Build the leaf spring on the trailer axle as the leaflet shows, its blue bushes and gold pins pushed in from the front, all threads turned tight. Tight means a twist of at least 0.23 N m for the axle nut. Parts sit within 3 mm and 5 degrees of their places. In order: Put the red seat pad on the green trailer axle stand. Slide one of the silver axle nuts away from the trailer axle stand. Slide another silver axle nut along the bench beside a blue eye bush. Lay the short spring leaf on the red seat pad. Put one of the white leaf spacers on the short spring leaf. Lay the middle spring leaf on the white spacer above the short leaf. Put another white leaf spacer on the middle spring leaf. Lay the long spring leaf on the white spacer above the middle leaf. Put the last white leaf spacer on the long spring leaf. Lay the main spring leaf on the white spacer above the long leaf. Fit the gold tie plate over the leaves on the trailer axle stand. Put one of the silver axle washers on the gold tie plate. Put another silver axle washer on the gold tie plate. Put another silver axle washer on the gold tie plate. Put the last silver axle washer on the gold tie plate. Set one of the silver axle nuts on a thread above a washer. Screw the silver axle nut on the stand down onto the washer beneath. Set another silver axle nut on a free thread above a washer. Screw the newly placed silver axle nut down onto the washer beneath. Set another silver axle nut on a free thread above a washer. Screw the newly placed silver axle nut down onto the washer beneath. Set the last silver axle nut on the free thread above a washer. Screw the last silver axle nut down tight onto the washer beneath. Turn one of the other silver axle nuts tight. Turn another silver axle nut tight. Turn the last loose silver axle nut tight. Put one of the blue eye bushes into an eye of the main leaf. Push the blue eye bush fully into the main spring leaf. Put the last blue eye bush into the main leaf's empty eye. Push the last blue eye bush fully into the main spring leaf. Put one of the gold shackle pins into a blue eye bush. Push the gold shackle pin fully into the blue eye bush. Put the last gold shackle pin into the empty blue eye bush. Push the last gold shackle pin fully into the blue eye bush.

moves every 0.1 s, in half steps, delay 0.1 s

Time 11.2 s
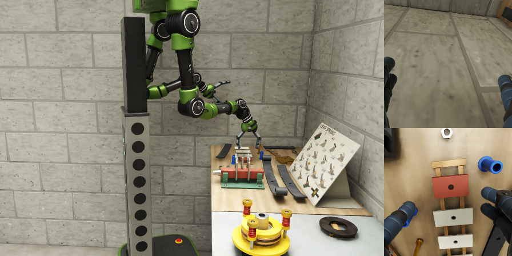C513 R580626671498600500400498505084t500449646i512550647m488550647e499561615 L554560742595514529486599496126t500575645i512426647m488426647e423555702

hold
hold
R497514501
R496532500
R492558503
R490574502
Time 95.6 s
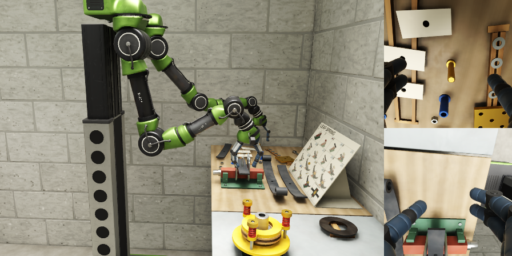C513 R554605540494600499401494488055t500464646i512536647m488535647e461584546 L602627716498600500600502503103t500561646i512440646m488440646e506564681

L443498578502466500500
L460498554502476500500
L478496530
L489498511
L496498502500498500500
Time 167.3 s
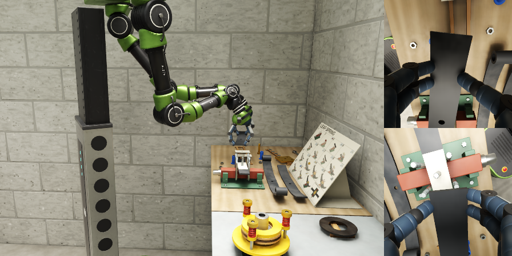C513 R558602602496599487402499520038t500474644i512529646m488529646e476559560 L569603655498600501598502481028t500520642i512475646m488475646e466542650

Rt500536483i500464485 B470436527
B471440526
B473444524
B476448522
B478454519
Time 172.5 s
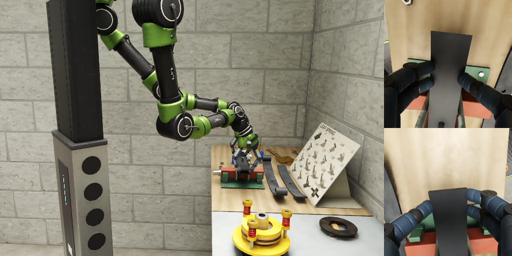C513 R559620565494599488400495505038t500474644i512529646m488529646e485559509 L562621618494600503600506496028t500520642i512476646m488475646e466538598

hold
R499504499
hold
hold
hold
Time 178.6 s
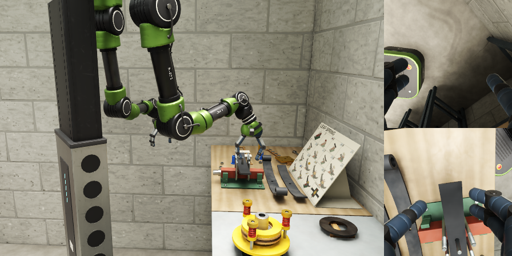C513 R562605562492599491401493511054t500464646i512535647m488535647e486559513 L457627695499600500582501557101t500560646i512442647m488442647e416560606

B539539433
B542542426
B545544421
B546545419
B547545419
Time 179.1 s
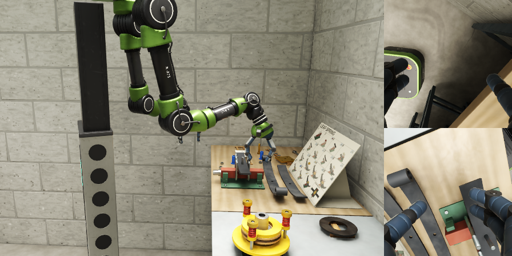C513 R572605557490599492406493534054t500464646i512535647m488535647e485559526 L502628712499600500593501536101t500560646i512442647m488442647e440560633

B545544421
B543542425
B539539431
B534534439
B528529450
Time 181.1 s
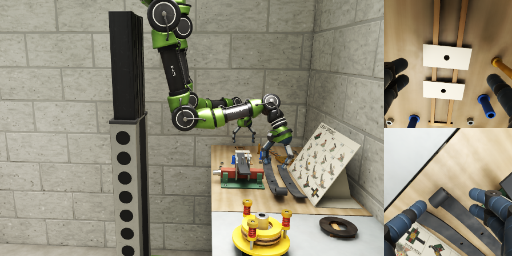C513 R584605541488599497427493568054t500464646i512535647m488535647e492559546 L580628710499600500600501497101t500560646i512442647m488442647e492560663

L494570503
L494570503
L494560501
L496542500500500500500
L498528498
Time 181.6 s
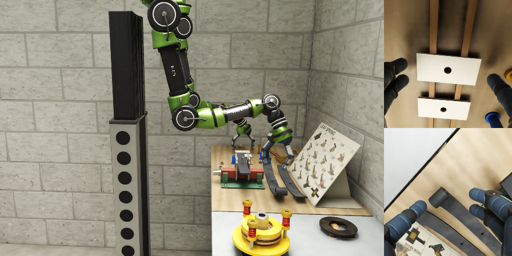C513 R584605541488599497427493568054t500464646i512535647m488535647e492559546 L579641711499600500600501497101t500560646i512442647m488442647e494559664

L498514498
hold
hold
Lt500496500i500504500m500504500
Lt500495500m500505500
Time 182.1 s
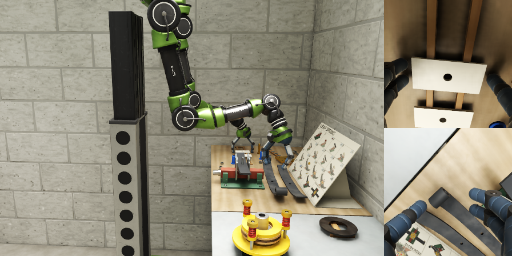C513 R584605541488599497427493568054t500464646i512535647m488535647e492559546 L579645711498600500600502497101t500560646i512442647m488442647e496559665

Li500505500
Lt500495500i500505500m500505500
Lt500495500i500505500m500505500
Lt500495500i500505500m500505500
Lt500499500i500501500m500501500
Lt500494500i500504500m500505500
Lt500487500i500509500m500509500
Lt500482499i500513500m500513500
Lt500484500
Lt500482499i500515500m500515500
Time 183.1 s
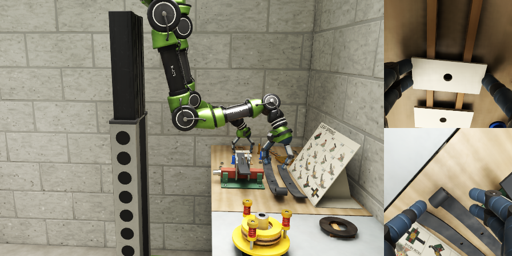C513 R584605541488599497427493568054t500464646i512535647m488535647e492559546 L579645711499600500600501497085t500551645i512449646m488449646e496559665

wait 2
L498484500
L498468498
L496438485500504500500
L492416465500512500500
L488402430500526500500
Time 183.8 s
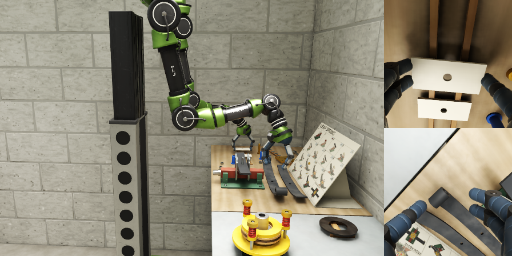C513 R584605541488599497427493568054t500464646i512535647m488535647e492559546 L579639710499600500600501496085t500551645i512449646m488449646e494559664

L481402397500540500500
L476406371500552502500
L474410356500558502500
L471416348498560502500
L471422344498562500500
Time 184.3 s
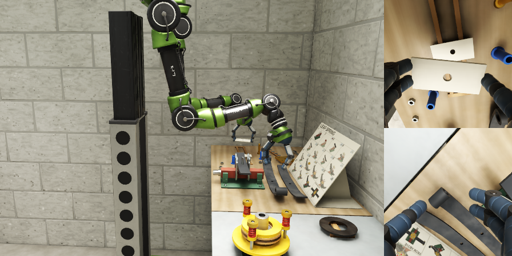C513 R584605541488599497427493568054t500464646i512535647m488535647e492559546 L576619687498600502594502465084t500551645i512449646m488449646e483561656

L471430342498562500500
L472436338498564500500
L470446336498566502500
L468456331498568502500
L471468330498568502500
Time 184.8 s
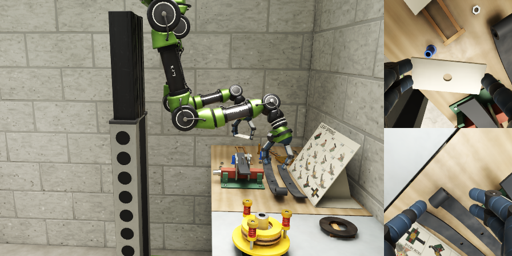C513 R584605541488599497427493568054t500464646i512535647m488535647e492559546 L570606654499600502569502427084t500551645i512449646m488449646e474561653

L471478328498568500500
L469488326498568500500
L469498326496570502500
L469506329496568502500
L472512338498564502500
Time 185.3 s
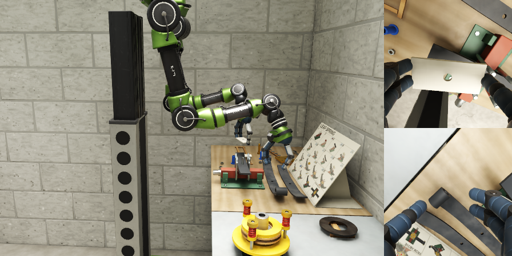C513 R584605541488599497427493568054t500464646i512535647m488535647e492559546 L564602618500600503526503403084t500551645i512449646m488449646e476561655

L476512369498552500500
L482508405498538500500
L490506447
hold
R498498502
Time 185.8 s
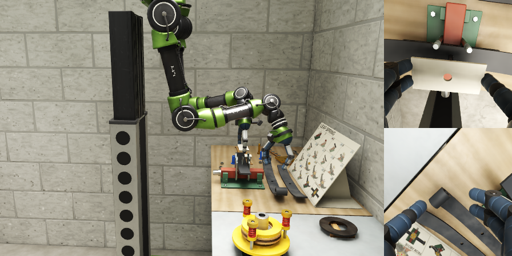C513 R584605541488599497427493568054t500464646i512535647m488535647e492559546 L560604596500600503496503400084t500551645i512449646m488449646e485561652

hold
hold
hold
L498516500
L498534500500502500500
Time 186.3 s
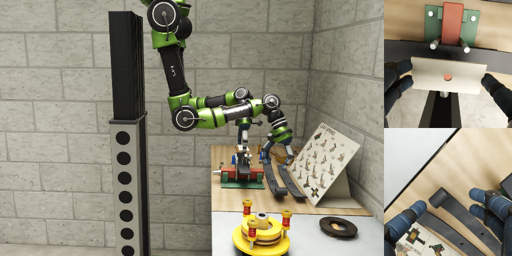C513 R584605541488599497427493568054t500464646i512535647m488535647e492559546 L560604595500600502495502400084t500551645i512449646m488449646e485561652

L498552502
L498556502
L498546502
L498532500
L498516500
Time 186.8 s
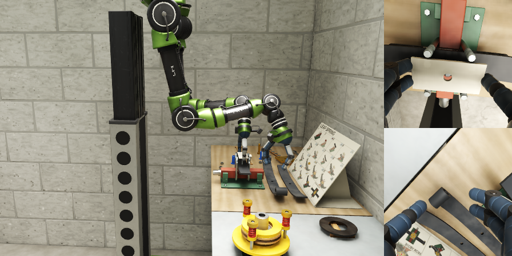C513 R584605541488599497427493568054t500464646i512535647m488535647e492559546 L560614595500600502494502400084t500551645i512449646m488449646e485561652

hold
hold
hold
L498504502
L498510502
L498520502
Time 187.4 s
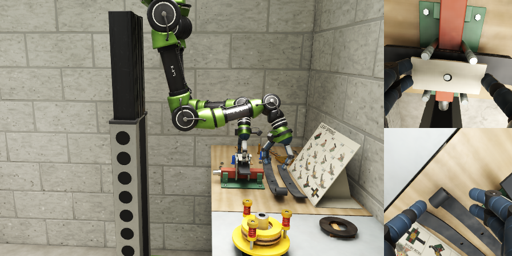C513 R584605541488599497427493568054t500464646i512535647m488535647e492559546 L560616595500600502494502400084t500551645i512449646m488449646e485561652

L498528500
L498528500
L498522500
hold
hold
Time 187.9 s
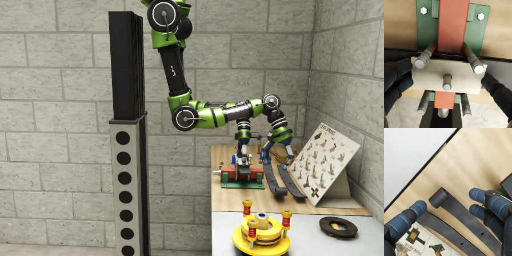C513 R584605541488599497427493568054t500464646i512535647m488535647e492559546 L560621595500600502494502400084t500551645i512449646m488449646e485561652

hold
hold
R508506505500494500500 Lt500492500i500508500m500508500
R521516512498484500500 Lt500499500i500500501m500500501
R548536523496468500500 Lt500501500i500498500m500498500
R571552534494452497500 Lt500502500i500497500m500497500
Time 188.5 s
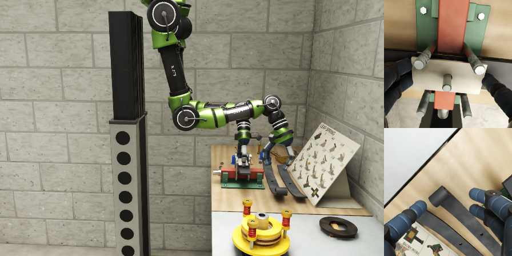C513 R586607542488599496424493564054t500464646i512535647m488535647e493559546 L560621595500600502494502400087t500552645i512448647m488448647e485561652

R592566542492440497500 Lt500504500i500497500m500497500
R601574549492432497500 Lt500509500i500493500m500493500
R601574549492432497500 L498488500i500494500m500494500
R593570547492436497500 L498474500i500496500m500496500
R572554536494450497500 L500446500i500499500m500499500
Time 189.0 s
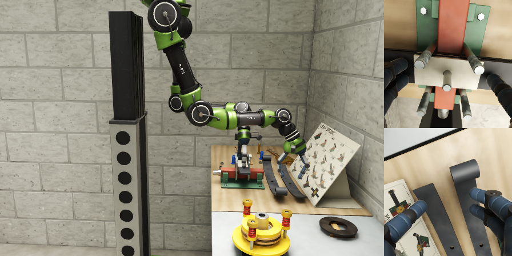C513 R605621551492599486404496526054t500464646i512535647m488535647e506555549 L560621595500600502495502400102t500560645i512441647m488441647e485561652

R549536526496464498500 L502422502501504494500t500500501
R525518513 L517414506504516480500
R509506505500490498500 L533424510508532463500t500494501i500504500m500504500
L555448514514552443500t500488500i500511500m500512500
L568470518518568430500i500511500
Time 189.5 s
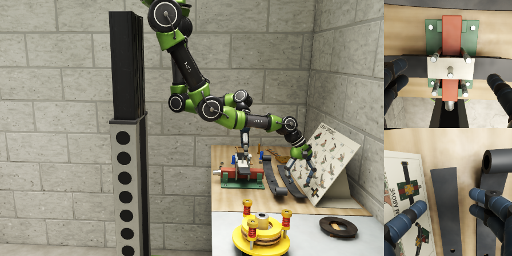C513 R614628555496598482400497506054t500464646i512535647m488535647e516551552 L565606596514599504484506401099t500558646i512442647m488442647e484561652

L578486521525578422500t500490500i500511500m500512500
L582490523527582422500t500489500i500512500m500512500
L582494523533584423500t500489500i500512500m500512500
L578496525534586427500t500498500i500501500m500501500
L574498524540588430500t500495500i500504500m500504500
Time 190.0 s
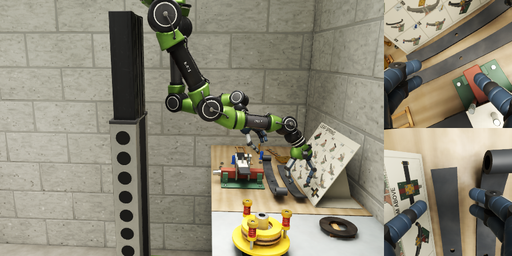C513 R614628555496598483400497506054t500464646i512535647m488535647e516551551 L583603601564577497446542427064t500541646i512460647m488461647e480561655

L572500526542590432500i500504500m500504500
L568504526545590437500t500495500
L564506525547592439500i500502500m500502500
L560506525551592443500t500491498i500506499m500506499
L557508527554592448500t500496499i500503499m500503499
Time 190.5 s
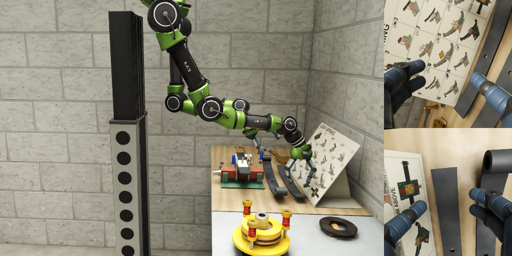C513 R614628555497598483400497506054t500464646i512535647m488535647e516551551 L598603606582546466447583485056t500537646i512463647m488464647e479561655

L553512526558592452500t500501500i500501500m500501500
L549516528559592454500m500498501
L543518527561594458500
L540518525563594461500m500499500
L536520524566594465500
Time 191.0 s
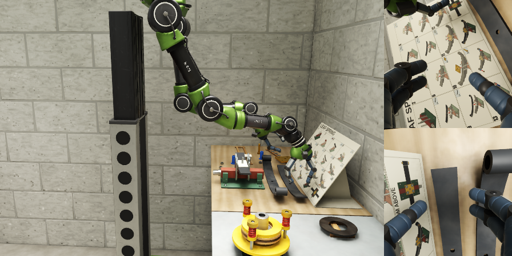C513 R614628555496598483400497506054t500464646i512535647m488535647e516551551 L609606611562542434489588546054t500536646i512465647m488465647e490560653

L532522524568592467500
L528526523570592472500
L524528521571592474500
L522530521573592478500
L518530520573590480500
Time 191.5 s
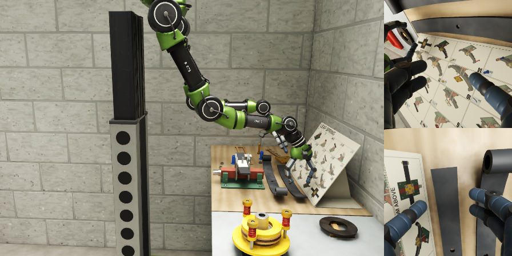C513 R614628555496598483400497506054t500464646i512535647m488535647e516551551 L615612615525568431547554570054t500536646i512465647m488465647e505558652

L514532520574590482500
L510534517576590484500
L506538517578588489500
L504538515580588491500
L502540514579584493500
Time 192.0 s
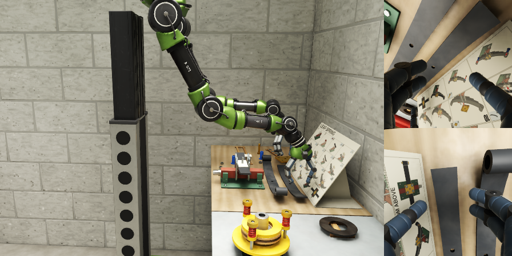C513 R614628555496598483400497506054t500464646i512535647m488535647e516551551 L617620620500595469590514541054t500536646i512465647m488465647e517553648

L501538512575580494500
L501530512561562497500
L499522510543544497500
L499510506522524498500
L498504502510512499500
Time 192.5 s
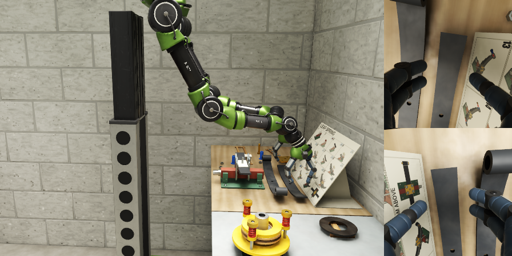C513 R614628555496598483400497506054t500464646i512535647m488535647e516551551 L618627624498599515600502498054t500536646i512465647m488465647e521551642

hold
hold
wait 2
R498512498 L498512504t500499500i500501500
R496528498498500498500 L497528508500498500500t500495499i500504499m500504499
R496552496 L498550514502498498500t500499500i500501500m500501500
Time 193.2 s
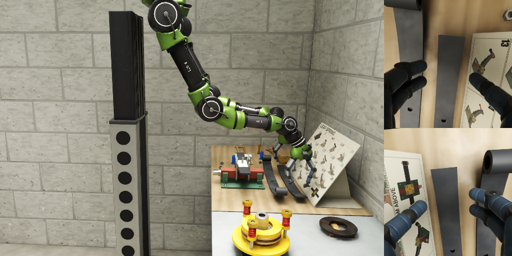C513 R614628555497598483400497506054t500464646i512535647m488535647e516551551 L618628624499598518600502494054t500536646i512465647m488465647e521550641

R497568494496500500500 L498566516
R497570494 L498568514502498498500
R498558496 L499558508
R496542500 L498542504
R498526500 L498526502
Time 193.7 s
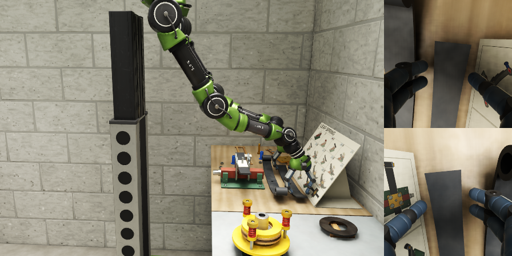C513 R614641553497598481400498506054t500464646i512535647m488535647e521548552 L618641627499598519600502496051t500535645i512467647m488466647e526548640

L496512500
R498502500500500498500 L496502500500500500500
hold
R496498500t500505500i500496500m500496500 Lt500496500i500504500m500504500
Ri500495500m500495500 Lt500495500i500505500m500505500
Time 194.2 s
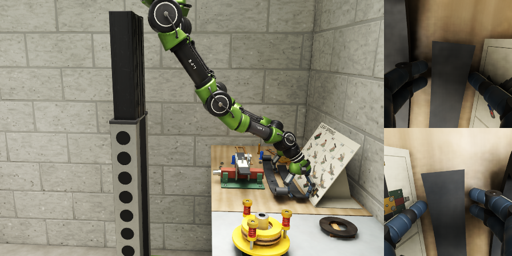C513 R614644553497598481400498506054t500464646i512535647m488535647e524546553 L618644627499598519600502496051t500535646i512467647m488466647e529546639

Rt500506500i500495500m500495500 Lt500495500i500505500m500505500
Rt500502500i500495500m500495500 Lt500501500i500505500m500505500
Rt500500499i500495500m500495500 Lt500501500i500505500m500505500
Ri500495500m500495500 Li500501500m500505500
Rt500501500i500499500m500499500 Lt500483495i500510497m500510497
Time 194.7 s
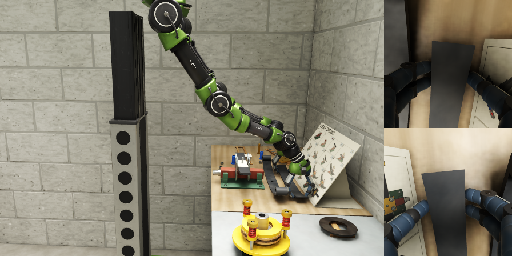C513 R614644553497598481400498506043t500468646i512528647m488529647e524546553 L618644627499598519600502496043t500533646i512472647m488472647e529546639

Rt500518495i500490497m500490497 Lt500467488i500521493m500520493
Rt500533488i500478493m500479493 Lt500457479i500531488m500530488
Rt500542479i500469487m500469487 Lt500460480i500531487
Rt500540480 Li500532487m500532487
Ri500468487m500468487 Lt500461481
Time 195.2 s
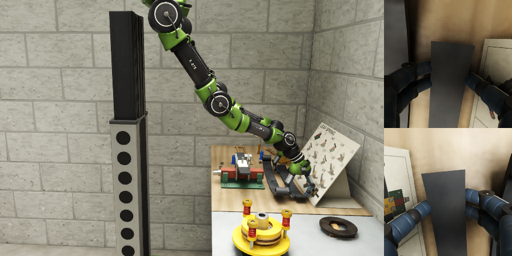C513 R614645553497598481400498506038t500471644i512527646m488527646e524546553 L618644627499598519600502496038t500529644i512474646m488473646e529546639

hold
hold
hold
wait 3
R496494502
L496496502
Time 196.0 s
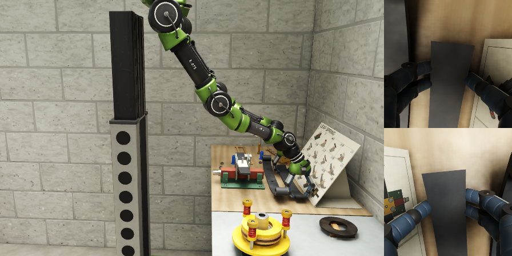C513 R614645553497598481400498506038t500472644i512527646m488527646e524546553 L618644627499598519600502496038t500529644i512474646m488474646e529546639

hold
hold
hold
R498486500 L498486502
R498476500 L498476500
R498456500 L498454500
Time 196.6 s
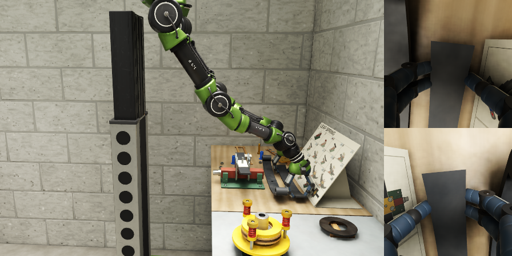C513 R614644554497598481400498506038t500472644i512527646m488527646e523546553 L618644627499598519600502496038t500529644i512474646m488473646e529546639

R494436499t500538482i500467486 L494436501
R480418502 L480416502
R461400504 L461400504
R433384507 L433384507
R411370508 L411370508
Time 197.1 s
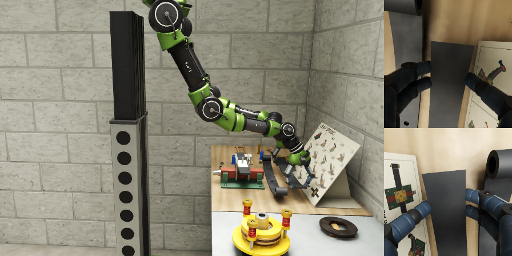C513 R612632554497598481400498506038t500472644i512527646m488527646e513552551 L616632627499598519600502496038t500529644i512474646m488473646e519552642

R388366512 L388366512
R376370512 L374370512
R362388515 L360388515
R351410516 L350410513
R341442517 L341444517
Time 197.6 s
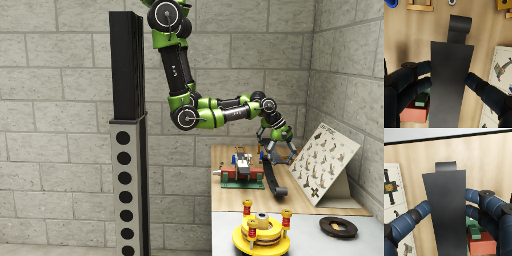C513 R590606556498598481400499506038t500472644i512527646m488527646e489560548 L594606629500598519600501496038t500529644i512474646m488474646e495560649

R343470515 L343472515
R370492514 L368494513
R404502509 L404502509
R449504506 L447504506
R478504502
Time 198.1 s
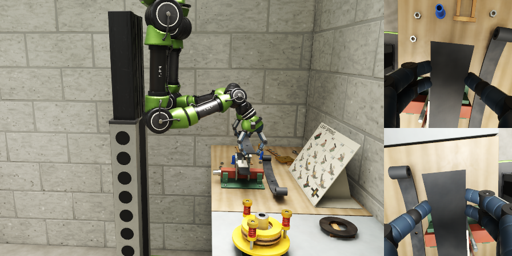C513 R561599559498598481400499506038t500472644i512527646m488527646e465561541 L564599632500598519600501496038t500529644i512474646m488474646e471560659

Lt500462482i500533486m500533486
Rm500467486
hold
hold
R494506499 L494506499
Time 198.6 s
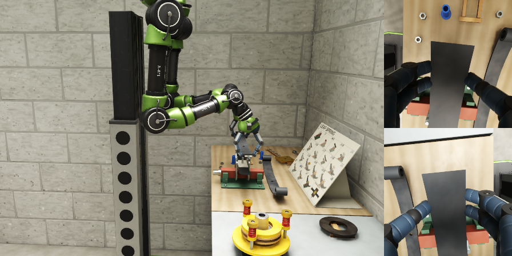C513 R559600559497598481400498506038t500472644i512527646m488527646e463560540 L563600632499598519600502496038t500529644i512474646m488474646e469560660

R494520499 L494520499
R496540500 L494540499
R496550500 L496550500
R498550500 L496550500
R496540502 L496542500
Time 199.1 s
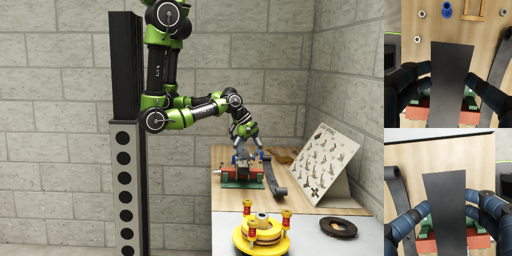C513 R558606559497598481400498506038t500472644i512527646m488527646e462560540 L562606632499598519600502496038t500529644i512474646m488474646e468560661

R496528502 L496528502
R496516502 L496516502
L498506500
R498502500
hold
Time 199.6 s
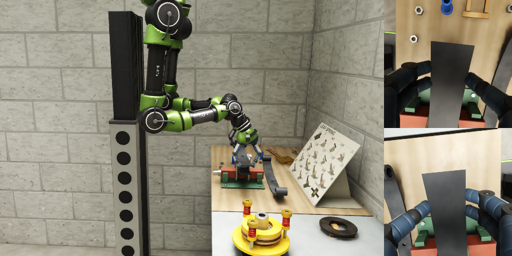C513 R558613559497598481400498506038t500472644i512527646m488527646e461560539 L562613632499598519600502496038t500529644i512474646m488474646e467560661

hold
hold
R498500500 L498500500
R498508500500500502500t500538483 L498508500500500502500
R498520500 L498520500
R498528500500500504500 L498528500502500504500
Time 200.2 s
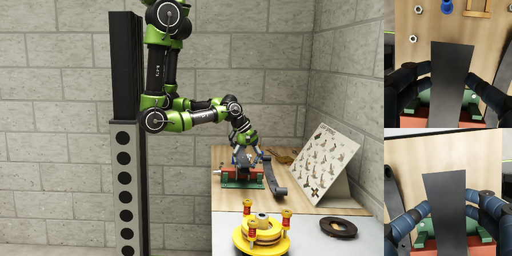C513 R558614559497598481400498506038t500472644i512527646m488527646e461560540 L562614632499598519600502496038t500529644i512474646m488474646e467560661

R498528500 L498528500502500504500
R498522500500500504500 L498522500
L498512500
hold
hold
